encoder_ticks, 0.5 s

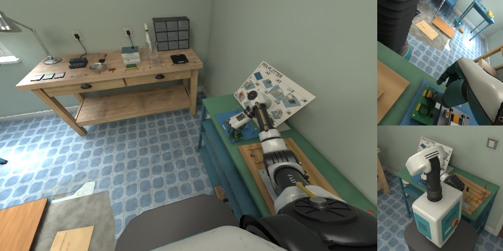R joints 31 36 73 70 -110 -89, 444 -395 53, -3 -1 -100, -2 100 -1, 6, tips 16 32 124, 15 63 126, 6 43 74, -10 40 66, -21 39 60. Torso joints 358. Base. Head -15 48. Camera 79 -23 656, 63 -17 -76, -26 -97 1
2402,2459,2879,2843,792,1036,6,16,32,124,15,63,126,6,43,74,-10,40,66,-21,39,60,358,0,0,2048,1878,2594

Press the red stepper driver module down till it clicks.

2401,2478,2917,2885,775,1077,11,13,27,125,15,63,126,7,44,73,-10,40,66,-22,39,59,358,0,0,2048,1878,2594
